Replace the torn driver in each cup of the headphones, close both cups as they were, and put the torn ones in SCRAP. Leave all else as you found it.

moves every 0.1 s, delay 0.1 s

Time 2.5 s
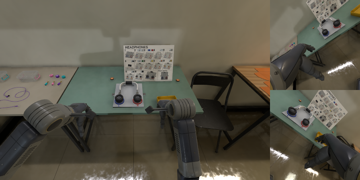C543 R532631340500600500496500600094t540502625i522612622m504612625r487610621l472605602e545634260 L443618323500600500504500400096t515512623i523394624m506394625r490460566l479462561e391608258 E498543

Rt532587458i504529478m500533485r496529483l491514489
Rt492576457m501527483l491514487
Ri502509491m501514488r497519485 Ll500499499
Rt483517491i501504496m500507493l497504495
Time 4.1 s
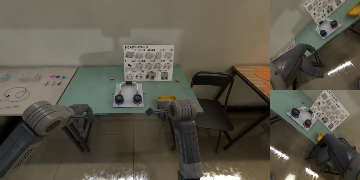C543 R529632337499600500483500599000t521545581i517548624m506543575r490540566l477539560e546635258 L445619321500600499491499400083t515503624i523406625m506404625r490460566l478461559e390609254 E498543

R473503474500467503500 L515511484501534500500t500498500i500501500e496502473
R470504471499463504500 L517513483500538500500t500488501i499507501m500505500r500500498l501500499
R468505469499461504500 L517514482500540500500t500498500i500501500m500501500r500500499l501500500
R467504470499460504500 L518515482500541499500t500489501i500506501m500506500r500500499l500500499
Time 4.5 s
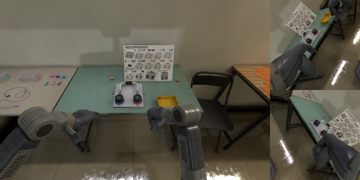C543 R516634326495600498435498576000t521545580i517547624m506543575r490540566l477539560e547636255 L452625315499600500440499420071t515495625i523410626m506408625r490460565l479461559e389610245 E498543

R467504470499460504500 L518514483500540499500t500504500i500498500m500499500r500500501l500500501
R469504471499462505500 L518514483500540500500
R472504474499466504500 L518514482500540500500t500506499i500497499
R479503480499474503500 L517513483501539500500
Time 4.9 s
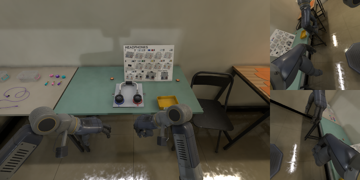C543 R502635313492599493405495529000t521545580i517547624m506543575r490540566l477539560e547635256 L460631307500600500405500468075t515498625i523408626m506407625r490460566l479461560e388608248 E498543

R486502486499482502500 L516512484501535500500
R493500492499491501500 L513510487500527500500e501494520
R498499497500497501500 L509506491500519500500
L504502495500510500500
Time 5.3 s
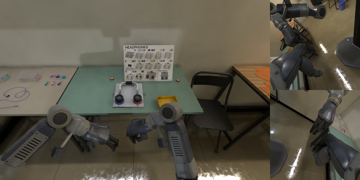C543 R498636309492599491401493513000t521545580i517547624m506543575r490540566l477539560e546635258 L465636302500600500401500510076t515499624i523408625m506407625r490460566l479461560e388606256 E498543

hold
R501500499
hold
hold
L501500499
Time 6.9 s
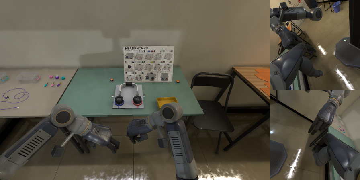C543 R498636310491599491401493513000t521545580i517547624m506543575r490540566l477539560e546635259 L466636302500600500401500513076t515499624i523408625m506407625r490460566l479461560e389606258 E498543

B539499498
B545499498
B550499498
B554498497
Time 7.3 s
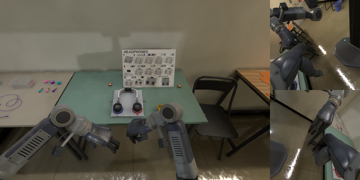C543 R498636310491599491401493513000t521545580i517547624m506543575r490540566l477539560e546635258 L466636302500600500401500513076t515499624i523408625m506407625r490460566l479461560e389606257 E498543

B557498497
B559498497
B559498497
B558498497
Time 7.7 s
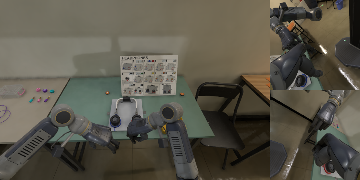C543 R498636309491599491401493513000t521545580i517547624m506543575r490540566l477539560e546635257 L466636301500600500401500513076t515499624i523408625m506407625r490460566l479461560e389606256 E498543

B556498497
B554499498
B550499498
B545499498
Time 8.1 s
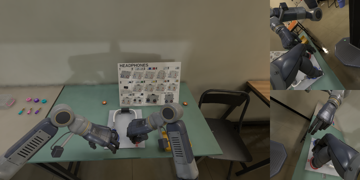C543 R498636309491599491401493513000t521545580i517547624m506543575r490540566l477539560e546635257 L466636301500600500401500513076t515499624i523408625m506407625r490460566l479461560e388606256 E498543

B538499498
B532499498
B524499499
B517499499
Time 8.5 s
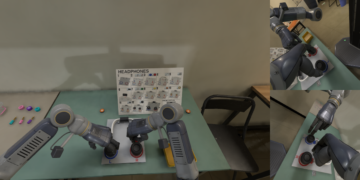C543 R498636309491599491401493513000t521545580i517547624m506543575r490540566l477539560e547635256 L466636301500600500401500513076t515499624i523408625m506407625r490460566l479461560e389606255 E498543

B508499500
hold
hold
hold
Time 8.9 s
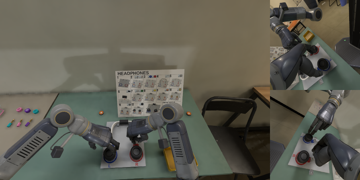C543 R498636309491599491401493513000t521545580i517547624m506543575r490540566l477539560e546635257 L466636301500600500401500513076t515499624i523408625m506407625r490460566l479461560e388606256 E498543

hold
hold
hold
hold
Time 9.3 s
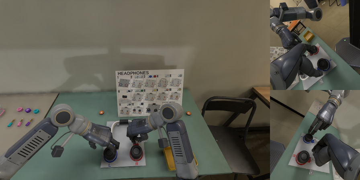C543 R498636309491599491401493513000t521545580i517547624m506543575r490540566l477539560e546635257 L466636301500600500401500513076t515499624i523408625m506407625r490460566l479461560e389606256 E498543

hold
E500503
E497520
E493544
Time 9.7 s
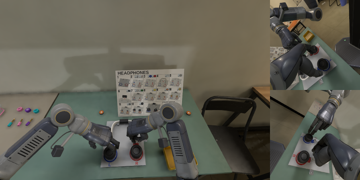C544 R498636309491599491401493513000t521545580i517547624m506543575r490540566l477539560e546635258 L465636302500600500401500512076t515499624i523408625m506407625r490460566l479461560e388606256 E497544

E490563
E490562
E493542
hold
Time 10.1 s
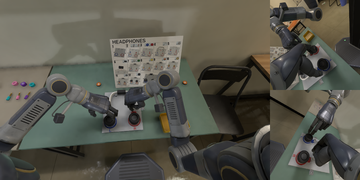C558 R495631313492599490401493508000t521545580i517547624m506543575r490540566l477539560e545630263 L463631303500600500400500508076t515499624i523408625m506407625r490460566l479461560e387601255 E495558

hold
hold
hold
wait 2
R491503503495497502500 L502506501
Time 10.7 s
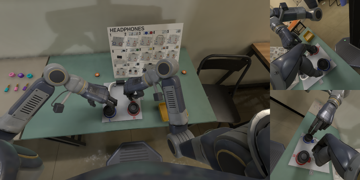C560 R495631313492599490401493508000t521545580i517547624m506543575r490540566l477539560e545630264 L462631304500600500400500508076t515499624i523408625m506407625r490460566l479461560e387601255 E495560

R479508507489494504500 L503514503
R466514511483491506500 L504520505
R458517514478489508500 L505523506
R458517513478489509500e486484537 L504519504
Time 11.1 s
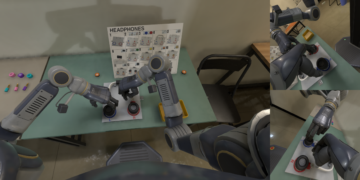C560 R483635316488595470401487499000t521545580i517547624m506543575r490540566l477539560e539626275 L463637306500600500400500508076t515499624i523408625m506407625r490460566l479461560e390604255 E495560

R463516512480490508500e487482536 L504513502
R470517510484492506500e484481531 L503508501
R479521505490495504500i500501500
R489523501496498502500 L501500499
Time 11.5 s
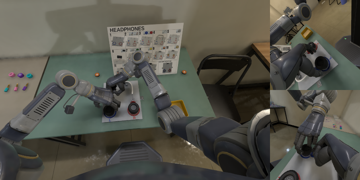C560 R468642320486581443403476490000t521545580i517547624m506543575r490540566l477539560e533618288 L465643307500600500400500508076t515499624i523408625m506407625r490460566l479461560e391605254 E495560

R497520500499500501500
R501515499i500499500
R501512500i500498500
R501510499i500499500
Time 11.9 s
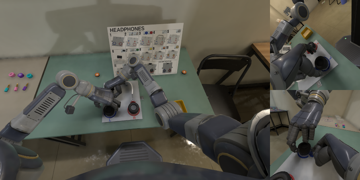C560 R466650320485579441404475490000t521545580i517548624m506543575r490540566l477539560e533618288 L465643307500600500400500508076t515499624i523408625m506407625r490460566l479461560e391605254 E495560

R501507499i500501500
R502507499
hold
hold
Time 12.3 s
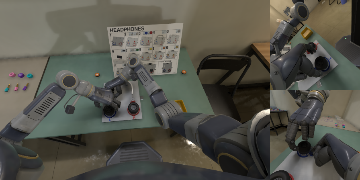C560 R466651321484579441404474490000t521544580i518546624m506543575r490540566l477539560e533618289 L464643307500600500400500508076t515499624i523408625m506407625r490460566l479461560e391605255 E495560

Ri499503501
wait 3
Ri498503501 L500500501
Ri498504501
hold
L500499500
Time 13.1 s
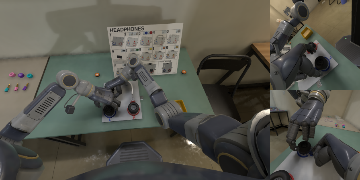C560 R466651321484579441404473490000t521544580i517547624m506543575r490540566l477539560e533618289 L464643308500600500400500508076t515499624i523408625m506407625r490460566l479461560e391605255 E495560

Ri498505501
hold
R501508499 L501506500
R501509499 L500516500
R501511499i498505501 L500521501
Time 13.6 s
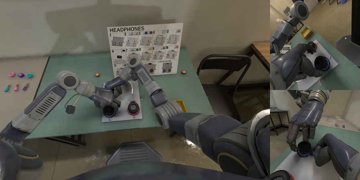C560 R466651321484579441404473490000t521544580i517546624m506543575r490540566l477539560e532618290 L464646308500600500400500508076t515499624i523408625m506407625r490460566l479461560e391606254 E495560

R501513499 L499520502
L500514501
Ri498505501
hold
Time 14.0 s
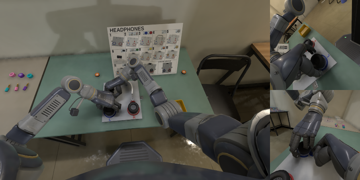C560 R465651322484579440404473490000t521544580i517546624m506543575r490540566l477539560e532617290 L464652308500600500400500508076t515499624i523408625m506407625r490460566l479461560e393608253 E495560

Lt500498500i500502500m500502500
Lt500495500i500506500m500505500
Lt500495500
Lt500495500i500506500m500505500
Ri498506501 Lt500495500i500506500m500505500
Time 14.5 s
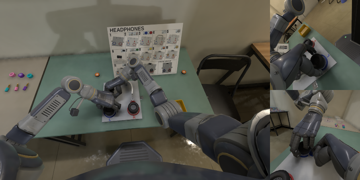C560 R465651321484579440404473490000t521544580i518546624m506543575r490540566l477539560e532617290 L464652308500600500400500508067t515494624i523414625m506412625r490460566l479461560e393608253 E495560

Lt500495500i500505500m500505500
Lt500496500i500505500m500505500
Ri498506501 Lt500496500i500505500m501505500
Ri498507501 Lt500501500i500505500m501505500
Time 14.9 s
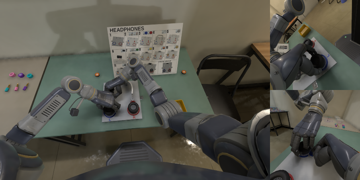C560 R465651322484579440404473490000t521544580i517546624m506543575r490540566l477539560e532617290 L464652308500600500400500508056t515490624i523420625m506418625r490460566l479461560e393608253 E495560

Li500499500m500505500
R501513498i498508502 Lt500498500i500501500m500501500
Ri498509502 Lt501485499i500507500m500506499r500500498l500500498
Lt501473496i499513498m500511497r500500497
Ri497510502 Lt502467493i499516497m499515495l501500497
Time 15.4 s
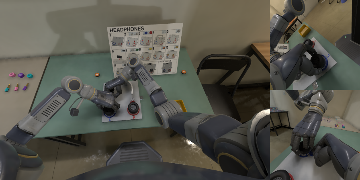C560 R465651321484579440404473490000t521544580i518547624m506543575r490540566l477539560e532617290 L464652308500600500400500508052t515489624i524422626m507422625r490460565l479461559e393608253 E495560

Ri497510502 Lr500500497
Ri497511502 L500498500t502467493i498518497m499516496r500500497l501499498
Ri497511502 L500495500m500516496r500500497l501500498
Ri497512502 L500492500r500500497l500500498
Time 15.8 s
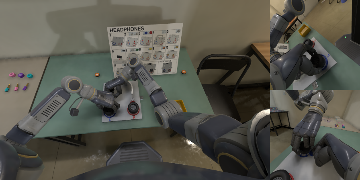C560 R465651321484579440404473490000t521544580i517547624m506543575r490540566l477539560e532617290 L464652308500600500400500508050t515488624i524423625m506423625r490460562l479460556e393608253 E495560

Ri496513502 L500490500
Ri496513502 L500492500r500499497l500500498
Ri496514503
Lr500499498l500499498
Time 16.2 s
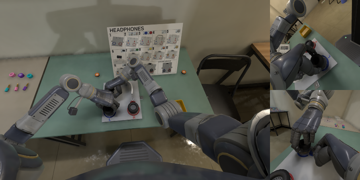C560 R466651322484579441404473490000t521544580i517548624m506543575r490540566l477539560e532617290 L464648308500600500400500508050t515488625i524423626m506423625r490460559l479460553e392607254 E495560

Ri496515503
hold
L499500500t503467492r500499499l500499499
Le498497500
hold
L499498500r499498499
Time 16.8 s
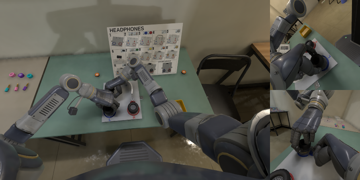C560 R466651322484579440404473490000t521544580i517549625m506543575r490540566l477539560e532617290 L464649308500600500400500508050t515487624i524423626m506423625r490458556l478459551e391607254 E495560

L499491500
R500511497 L496485500
R500503497 L485486498
R499493497 L472491496
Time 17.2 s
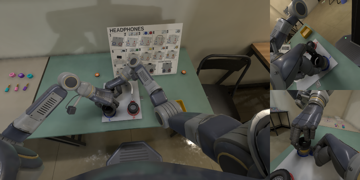C560 R466651321484579441404473490000t521544580i517550625m506543575r490540566l477539560e532618290 L463644308500600500400500508050t515487624i524423626m506423625r489457556l478458551e390605253 E495560

R499480497 L459497493
R504472496502500500500i500497499 L454504491e490492470
R514476492508499499500i501491498 L460513491e493494474
R527485489516498497500i501492498 L472521493
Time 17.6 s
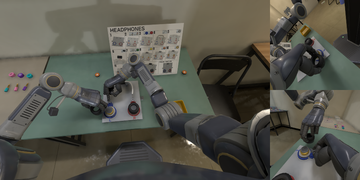C560 R468643320485581443404475490000t521545580i516554626m506543575r490540566l477539560e535620286 L446645305501600500400501508050t515487624i524423626m506423625r489457556l478458551e387602241 E495560

R541493485524497495500 L486526497
R548498481528496494500 L496526499
R548499480528496494500i500499500 L501520499
R542500482524496494500 L501513499
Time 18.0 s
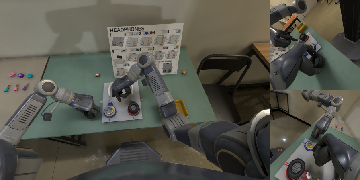C560 R485641314493597475403488479000t521545580i517549625m506543575r490540566l477539560e544627272 L440655303500600500400500508050t515487624i524423626m506423625r489457556l478458551e389605237 E495560

R531501486518496495500 L501506499
R520501492512497497500 Lt502478496i499512498m500511497
R510500497506499498500 Lt501495500i500503500m500503500
R503500499 Lt500501500i500499500m500499500
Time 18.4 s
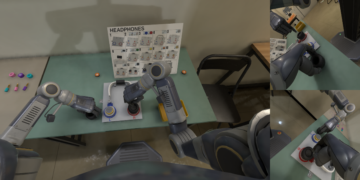C560 R497641311499600500404499473000t521545580i517548625m506543575r490540566l477539560e548630263 L440657304500600500400500508050t515488624i524423626m506423625r489457556l478458551e389605238 E495560

Lt500502500i500497500m500497500
Lt500502500i500496500m500496500
Lt500504500i500495500m500495500r500501501l500500501
Lt500509500i500489500m500488500r500502504l501502503
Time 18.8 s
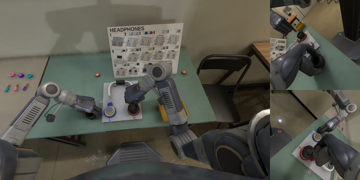C560 R497641311500600500404500473000t521545580i517548625m506543575r490540566l477539560e548630263 L440657304500600500400500508057t515491624i524419626m506419626r489457556l478458551e389605238 E495560

Lt500507500m500490500r500501503l501502505
Lt500504500r500501506l500501503
Ll500500502
L501497500t500499500r500500503l500500502
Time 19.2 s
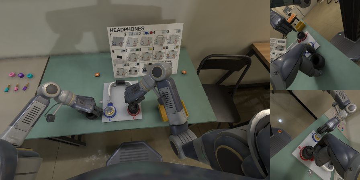C560 R497641311500600500404500473000t521545580i517548625m506543575r490540566l477539560e548630263 L440657304500600500400500508075t515499624i524409626m506409626r490459562l478460555e389605238 E495560

L501490500r500500502
L501482499r500500502l501500502
L501475499
L501472499r500500502l501500502
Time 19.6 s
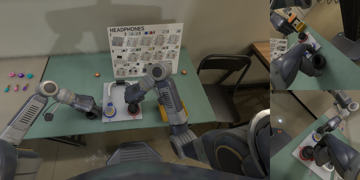C560 R497641311500600500404500473000t521545580i517548625m506543575r490540566l477539560e548630263 L440652304500600500400500508074t515498624i524409626m506409626r490459565l478460558e388604238 E495560

L501476499r500501501e492490504
L501483499
hold
L501498499
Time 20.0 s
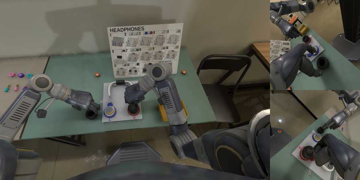C560 R497641311500600500404500473000t521545580i517548625m506543575r490540566l477539560e548630263 L440643304500600500400500508074t515498624i524409626m506409626r490460566l479460559e385601240 E495560

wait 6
Rt500500501i500501501
Rt499500511i499512503m500500506
Rt497487533i500531504m499504525
Rt495461542i504546501m499529544l501500500
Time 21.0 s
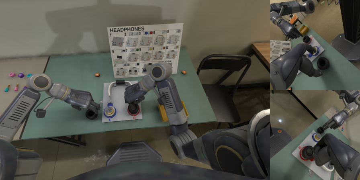C560 R497641311500600500404500473000t520543595i516560628m506543585r490540566l477539560e548630263 L440643304500600500400500508074t515498624i524409626m506409626r490460566l479460559e386601240 E495560

Rt495449529i505540498m498553540
Rt497458509i506529496m499551522l501500500
Rt499478498i504518496m502535505
Rt500491498m502516500
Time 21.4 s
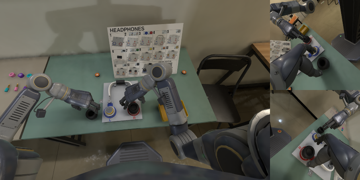C560 R497641311500600500404500473094t515491624i523602626m504600625r490540566l478539560e548630263 L440643304500600500400500508074t515498624i524409626m506409626r490460566l479460559e386601240 E495560

hold
hold
Lt510494501i500494499m500498500r500500501
Lt540472497i501478494m500485500r500502510l500501503
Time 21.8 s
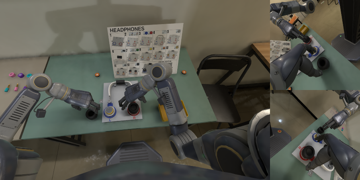C560 R497641311500600500404500473096t515488623i524606624m506606625r490540566l478539560e548630263 L440643304500600500400500508074t517497625i524407626m506408626r490460566l479460559e386601240 E495560

Lt555447482i502467487m499462494r498481544l498497524
Lt542428463i502462478m499452484r493432550l490468543
Lt502426454i501474482m498462481r493400519l485429530
Lt486451467i501486488m499477484r495418487l483422498
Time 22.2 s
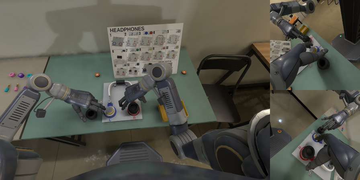C560 R497641311500600500404500473096t515488623i524606624m506606625r490540566l478539560e548630263 L440643304500600500400500508045t574421591i526365605m505358612r484395621l472427604e386601240 E495560

Lt487478484i501492492m499492493r500470486l490458488
Lt493495497i498502503m500502501r500495495
Lt496509507i492530522m499538519r501518511l500503502
Lt490524513i490564529m500585508r503562512l502527512
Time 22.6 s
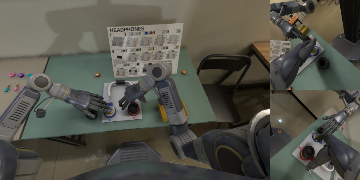C560 R497641311500600500404500473096t515488623i524606624m506606625r490540566l478539560e548630263 L440643304500600500400500508021t558401578i523368609m504361614r483367608l462385592e385601240 E495560

Lt481538510i494575518m502594472r506591481l511565500
Lt469544498i498556504m502561453r506572455l515570471
Lt475533493i500528497r503531455l509543458
Lt486518494i500510498l506512472
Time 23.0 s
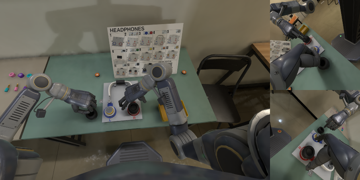C560 R497641311500600500404500473096t515488623i524606624m506606625r490540566l478539560e548630263 L440643304500600500400500508000t528448584i516444627m506456580r490460576l475461572e385601240 E495560

Lt494506497i500504499m500501494r501501492l503501491
Lt497503498i500504499r500499495l501500495
R501502499t500510501i500489501m500492500 L506500500499499500500i501504499
R501508499i500486501m500488500 L516499505495499498500i501504499
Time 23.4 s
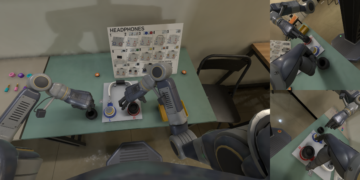C560 R497641311500600500404500473096t515490624i524602625m506604625r490540566l478539560e548630263 L441643304500600499400500507000t522455580i517450625m506457574r490460567l478462560e386601240 E495560

R501510499t500508501i500494500m500488500 L528499511491499496500
R501506500t500506500i500497500m500495500 L540499516487498495500
Rt500506500i500497500 L549500520484497493500e515504552
Rt500514501i500492501m500496500r500501498l501500498 L555500522483497492500e521503555
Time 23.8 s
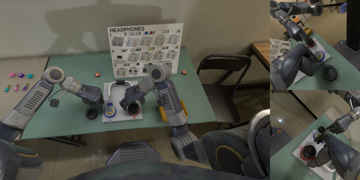C560 R497644311500600500404500473077t515501624i524593625m506594625r490540566l478539560e548630261 L457643310508598481401509504000t521456580i518452625m506457574r490459566l478461559e390603258 E495560

Rt499500500i500499500m500499500r501500500l501500500 L557499523482497492500e528503553
Rt500497500i500502500r500500501 L557499523482497492500e535503550
Rr500500501l500500501 L555501522483497492500e538502545
L550502519484497492500e538501538
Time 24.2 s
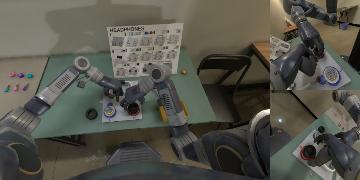C560 R497644311500600500404500473075t515502625i524592626m506592625r490540566l479539560e548630261 L481643319520587455402521496000t521456580i518452625m506457574r490459566l478461559e404604280 E495560

R501500499t500499500 L539507515487498494500e534501528
L523515509493498496500e524503515
L510519503
L502517500
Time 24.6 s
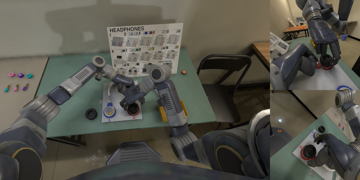C560 R497644310500600500404500473076t515501624i524592626m506592625r490540566l479539560e548630261 L493648323527579445404526491000t521456580i518452625m506457574r490459566l478461559e414605288 E495560

L500514499
L500512500
L500510499
L499510498
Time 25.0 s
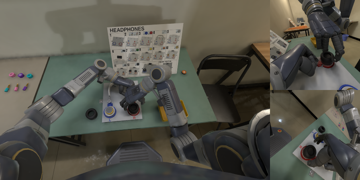C560 R497644311500600500404500473076t515501624i524592626m506592625r490540566l479539560e548630261 L493652324528579445404527490000t521456580i518453624m506457574r490459566l478461559e416606288 E495560

hold
Li499499500
hold
hold
Li499499500
